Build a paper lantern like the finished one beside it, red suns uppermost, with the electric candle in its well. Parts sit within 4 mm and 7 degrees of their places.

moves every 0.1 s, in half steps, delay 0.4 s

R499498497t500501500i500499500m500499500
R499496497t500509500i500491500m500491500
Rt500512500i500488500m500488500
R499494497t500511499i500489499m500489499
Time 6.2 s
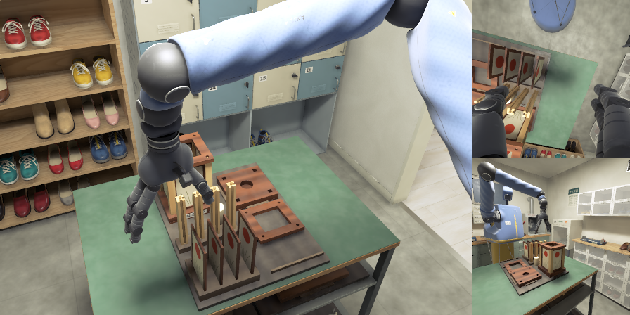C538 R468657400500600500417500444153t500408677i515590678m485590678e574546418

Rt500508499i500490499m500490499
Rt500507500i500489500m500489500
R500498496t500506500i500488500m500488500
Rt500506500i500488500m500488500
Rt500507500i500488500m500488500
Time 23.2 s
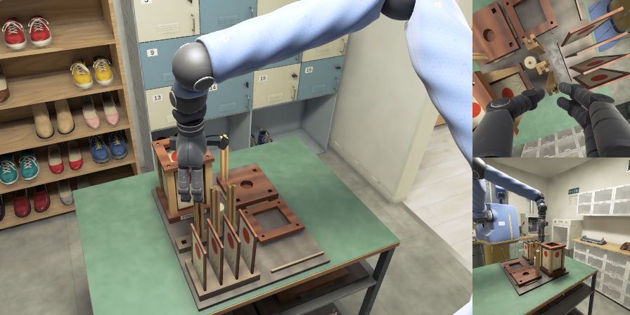C538 R477672435500600500495500400021t500478677i515521678m485521678e582552445

Rm500495500
Rt500500499i500499499m500495500
Rm500495500
Rt500505498i500496498m500499499
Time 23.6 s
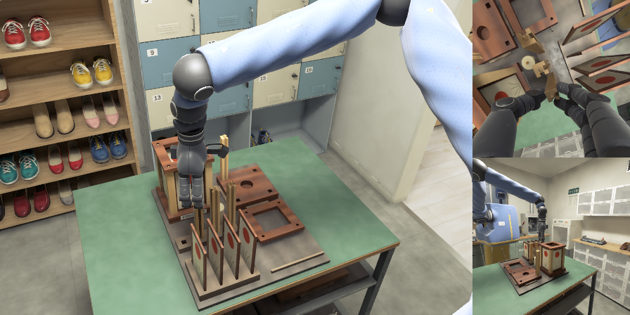C538 R476677435500600500494500400012t500482677i515518679m485515678e581555447

Rt500511496i500491497m500496497
Rt500516494i500487496m500492496
Rt500515494i500486495m500492496
Ri500485495
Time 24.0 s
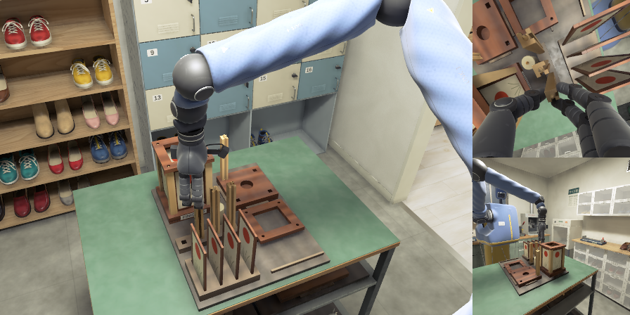C538 R476677435500600500494500400011t500481677i515519679m485509678e581555447

R501496498i500483494
R501480498m500499500e496492494
R501458498e501480487
R500434496e505468480
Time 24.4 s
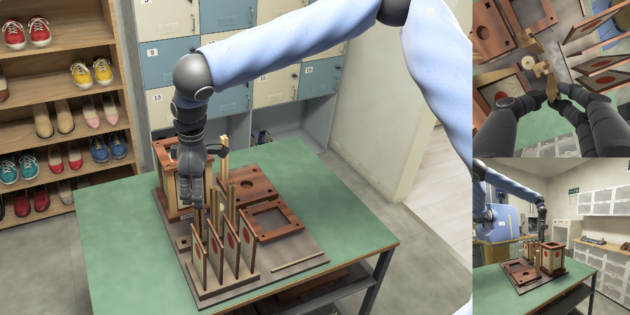C538 R476677435500600500495500400003t500486676i515519679m485503675e581555447

R500416496e506460474
R500398496503500499500
R501384498506500496500
R500380496509500495500
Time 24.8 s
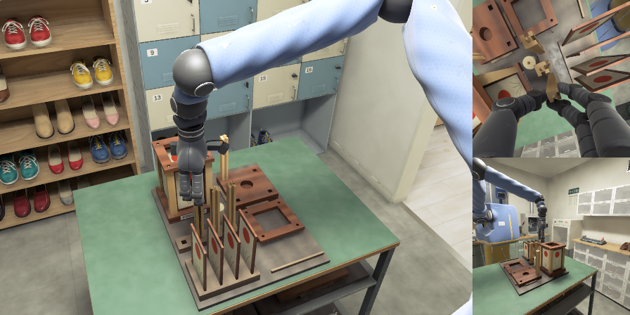C538 R477673435500600500495500400002t500486676i515519679m485501674e582552446

R500382496511500496500e489430435
R501394498511500496500e487416414
R505408504509500495500t500511495i500482493m500498499e486414407
R517444521509500495500e494438429
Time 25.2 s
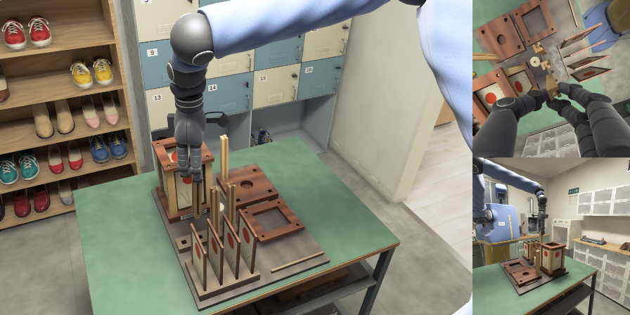C538 R477652435500600502495502400002t500486675i515519679m485501674e585541438

R530476545508500497500e504472469
R546510568508500497500e514500504
R558526584511502496500e519510520
R564534590511500496500
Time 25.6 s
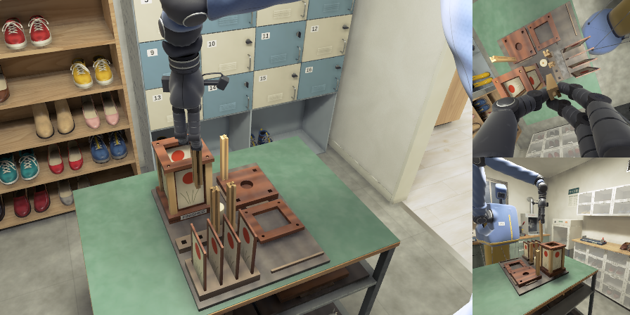C538 R477629435503600509495509401002t500486675i515519679m485501674e586523421

R564532590511500494500e523526540
R562532589513500495500e520528538
R560534588513500495500e519524531
R560536588513500495500e516522527
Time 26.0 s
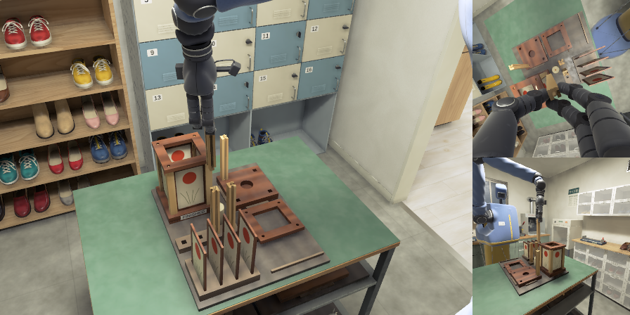C538 R486629449505599515495516401001t500486675i515519679m485501674e590520419

R560536588513500495500e515524529
R556538584513500495500e511526529
R549544574512500497500t500510496e506528529
R534564549511500496500e500548547
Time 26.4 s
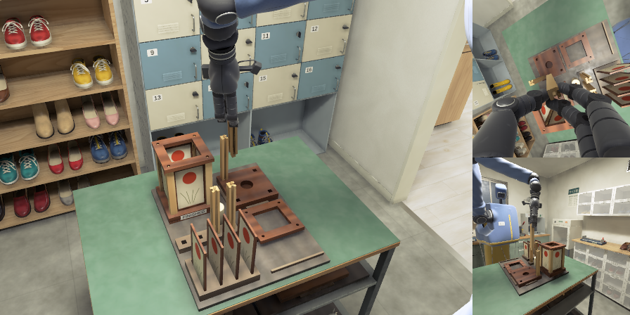C538 R499637470508597523495524403001t500486675i515519679m485501674e597524426

R518584524508500497500e492568560
R506596507507500499500
R498594499505500498500
R498572495
